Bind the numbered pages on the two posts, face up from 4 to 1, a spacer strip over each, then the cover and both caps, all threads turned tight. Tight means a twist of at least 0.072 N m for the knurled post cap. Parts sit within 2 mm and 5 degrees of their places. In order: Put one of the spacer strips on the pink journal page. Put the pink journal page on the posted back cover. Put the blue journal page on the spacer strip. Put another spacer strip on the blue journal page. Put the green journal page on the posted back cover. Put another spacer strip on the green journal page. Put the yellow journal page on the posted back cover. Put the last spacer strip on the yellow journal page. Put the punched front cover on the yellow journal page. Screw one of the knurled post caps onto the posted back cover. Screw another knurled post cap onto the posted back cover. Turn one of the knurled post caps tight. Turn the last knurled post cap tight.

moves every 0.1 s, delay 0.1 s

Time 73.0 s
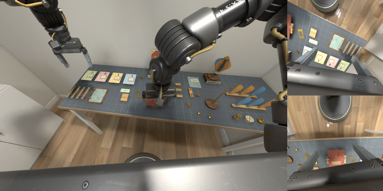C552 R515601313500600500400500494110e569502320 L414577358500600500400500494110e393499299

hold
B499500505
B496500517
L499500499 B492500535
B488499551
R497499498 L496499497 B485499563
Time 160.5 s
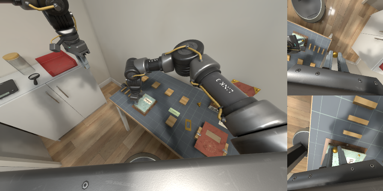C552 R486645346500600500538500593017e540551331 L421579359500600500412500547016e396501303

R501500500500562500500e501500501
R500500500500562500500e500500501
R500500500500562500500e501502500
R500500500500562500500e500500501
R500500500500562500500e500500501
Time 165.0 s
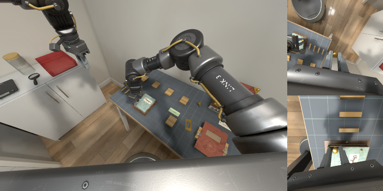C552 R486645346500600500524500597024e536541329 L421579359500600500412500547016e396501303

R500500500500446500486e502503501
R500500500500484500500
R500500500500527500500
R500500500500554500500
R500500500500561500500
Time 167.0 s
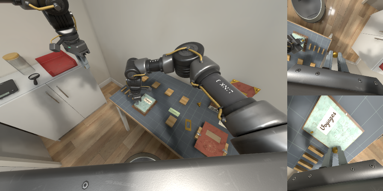C552 R486645346500600500504500400017e540552331 L421579359500600500412500547016e396501303

R500500500500562500500e500503501
R500499500500562500500e500500500
R500499499500562500500
R500499500500561500500
R501500500500558500500e503508500
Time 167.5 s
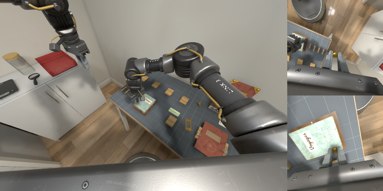C552 R486645346500600500416500446017e541554331 L421579359500600500412500547016e396501302

R501500500500538500500
hold
R500500500500503500500
hold
hold
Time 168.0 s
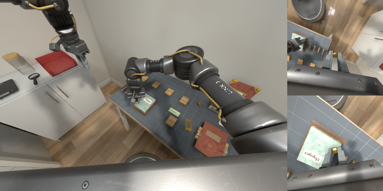C552 R486645346500600500401500488017e541555331 L421579359500600500412500547016e396501303

R500500500500482500510
R500500500500463500507
R500500500500448500500e496486500
R500500499500442500500
R500499499500439500500
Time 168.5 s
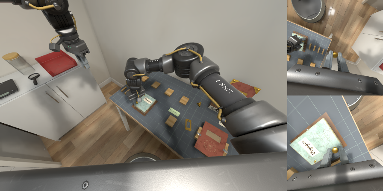C552 R486645346500600500425500433024e539550331 L421579359500600500412500547016e396501302

R500500499500438500500e494482498
R501500500500439500500
R501500500500438500500
R500500500500439500500
R500499500500439500500e496491498
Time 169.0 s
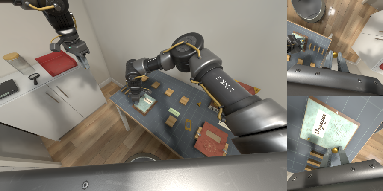C552 R486645346500600500520500402024e537543330 L421579359500600500412500547016e396501303

R500499500500438500500e498496499
R500499500500438500500e500500500
R500500500500438500500e500500500
R500500500500438500500e500501500
R500500500500438500500
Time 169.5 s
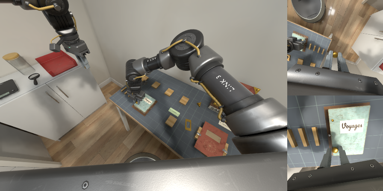C552 R486645346500600500595500468024e536542329 L421579359500600500412500547016e396501303

R500500500500438500500e500499500
R500500500500439500500e502502501
R501500500500438500500e502504501
R501500500500438500500e500500500
R500499500500437500500e500500500
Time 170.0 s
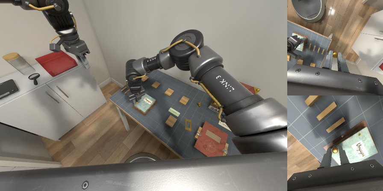C552 R486645346500600500575500566024e536542329 L421579359500600500412500547016e396501302

R499499499500438500500e500499500
R500500499500438500500e500500500
R500500500500438500500e500500500
R500500500500438500500e500500500
R500500500500438500500e500500500
